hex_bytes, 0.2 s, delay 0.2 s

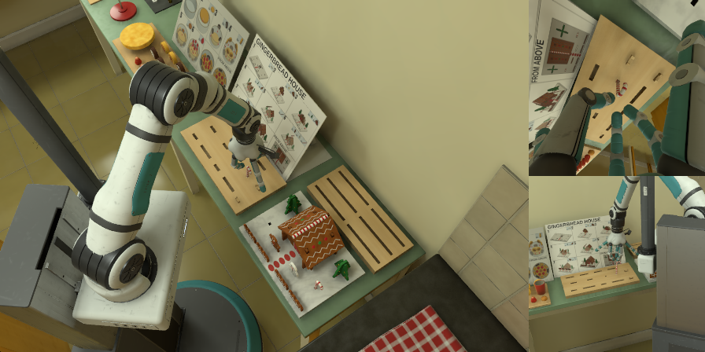R -131 1247 785, -8 99 8, -99 -7 -15, 21, tips 0 -19 146, 113 -37 129, 11 15 147, -11 15 147, -113 -36 129. Base. Camera 1370, -5 86 50, 100 6 0

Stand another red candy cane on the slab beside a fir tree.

803800820800800800DDC800800800800800800800800800800800800800800800800800800
